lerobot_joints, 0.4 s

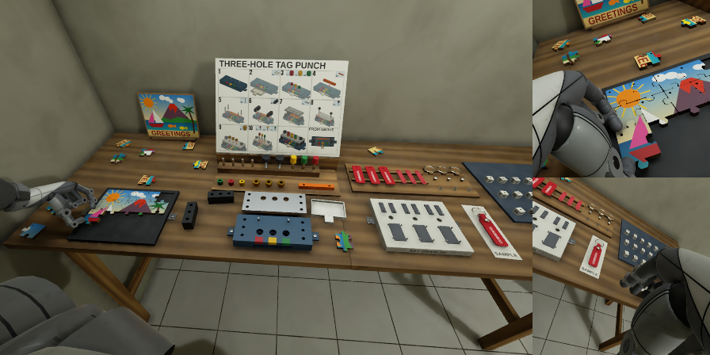R joints 49 116 -53 117 -79 42 -165, 479 -427 1049, 0 0 -100, 99 14 0, 104, tips 9 -10 133, 25 112 135, 7 113 135, -11 113 131. L joints -43 49 49 115 79 -64 14, 274 681 862, 15 -32 -94, -89 -45 2, 21, tips 15 -24 123, 18 -74 124, 7 -48 68, -12 -46 60. Torso joints 677. Base. Head 28 42. Camera 125 39 1383, 66 35 -67, 47 -88 0
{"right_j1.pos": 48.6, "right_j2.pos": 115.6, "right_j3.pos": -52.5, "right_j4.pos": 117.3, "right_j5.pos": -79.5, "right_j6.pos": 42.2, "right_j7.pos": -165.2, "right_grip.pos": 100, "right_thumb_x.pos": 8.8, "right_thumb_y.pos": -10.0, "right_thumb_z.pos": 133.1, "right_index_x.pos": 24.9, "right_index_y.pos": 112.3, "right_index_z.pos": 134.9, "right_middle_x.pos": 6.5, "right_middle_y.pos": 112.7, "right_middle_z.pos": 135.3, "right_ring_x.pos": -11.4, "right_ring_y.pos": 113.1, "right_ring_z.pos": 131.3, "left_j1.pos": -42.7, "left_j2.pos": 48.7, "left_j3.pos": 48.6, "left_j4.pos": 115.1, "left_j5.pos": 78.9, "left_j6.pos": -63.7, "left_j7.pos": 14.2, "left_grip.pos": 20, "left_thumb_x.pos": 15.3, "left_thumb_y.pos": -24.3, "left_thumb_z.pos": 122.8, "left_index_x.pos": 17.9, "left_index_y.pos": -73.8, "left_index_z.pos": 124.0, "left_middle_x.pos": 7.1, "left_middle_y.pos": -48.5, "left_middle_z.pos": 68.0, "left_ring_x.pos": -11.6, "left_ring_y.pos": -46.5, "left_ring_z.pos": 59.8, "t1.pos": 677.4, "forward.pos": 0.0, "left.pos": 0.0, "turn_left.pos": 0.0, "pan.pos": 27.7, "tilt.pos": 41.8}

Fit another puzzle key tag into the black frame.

{"right_j1.pos": 48.6, "right_j2.pos": 115.6, "right_j3.pos": -52.5, "right_j4.pos": 117.3, "right_j5.pos": -79.5, "right_j6.pos": 42.2, "right_j7.pos": -165.2, "right_grip.pos": 100, "right_thumb_x.pos": 8.8, "right_thumb_y.pos": -9.9, "right_thumb_z.pos": 133.1, "right_index_x.pos": 24.9, "right_index_y.pos": 112.2, "right_index_z.pos": 134.9, "right_middle_x.pos": 6.5, "right_middle_y.pos": 112.7, "right_middle_z.pos": 135.4, "right_ring_x.pos": -11.4, "right_ring_y.pos": 113.0, "right_ring_z.pos": 131.4, "left_j1.pos": -42.7, "left_j2.pos": 48.6, "left_j3.pos": 48.5, "left_j4.pos": 115.0, "left_j5.pos": 78.8, "left_j6.pos": -63.6, "left_j7.pos": 14.0, "left_grip.pos": 5, "left_thumb_x.pos": 16.3, "left_thumb_y.pos": -29.8, "left_thumb_z.pos": 121.1, "left_index_x.pos": 18.4, "left_index_y.pos": -68.4, "left_index_z.pos": 122.5, "left_middle_x.pos": 7.1, "left_middle_y.pos": -48.5, "left_middle_z.pos": 68.0, "left_ring_x.pos": -11.1, "left_ring_y.pos": -46.1, "left_ring_z.pos": 60.6, "t1.pos": 677.4, "forward.pos": 0.0, "left.pos": 0.0, "turn_left.pos": 0.0, "pan.pos": 27.7, "tilt.pos": 41.8}
